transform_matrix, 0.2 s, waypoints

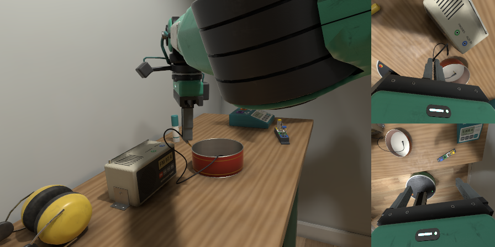R 547 -336 388, 0 0 -100, 0 -100 0, 110. L 698 -6 138, 5 4 -100, 60 -80 0, 5. Camera 422 496 325, 47 -84 -27, -88 -47 -7
right matrix: 1.000 0.001 -0.002 0.547 0.001 -1.000 0.001 -0.336 -0.002 -0.001 -1.000 0.388; gripper: 0.110
left matrix: 0.798 0.601 0.050 0.698 0.599 -0.799 0.039 -0.006 0.063 -0.001 -0.998 0.138; gripper: 0.005

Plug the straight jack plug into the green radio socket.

right matrix: 1.000 0.001 -0.001 0.547 0.001 -1.000 0.000 -0.336 -0.001 0.000 -1.000 0.389
left matrix: 0.852 0.499 0.161 0.711 0.490 -0.867 0.092 -0.005 0.185 0.001 -0.983 0.141; gripper: 0.000
